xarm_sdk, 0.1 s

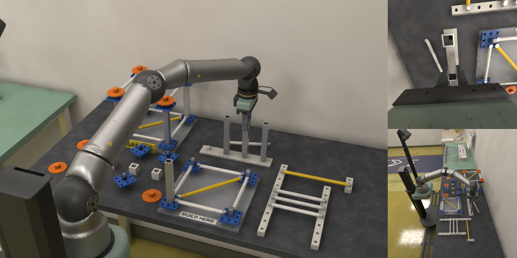R 659 -287 145, 0 0 -100, -100 0 0, 20. Base. Camera -714 -633 1032, 78 31 -54, 36 -93 -2
arm.set_servo_cartesian([659.3, -286.7, 145.2, -179.9, -0.1, -89.8])
arm.set_gripper_position(153)
base.move(0.0, 0.0, 0.0)

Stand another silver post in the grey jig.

arm.set_servo_cartesian([659.3, -286.7, 151.2, -179.9, -0.1, -89.8])
arm.set_gripper_position(0)
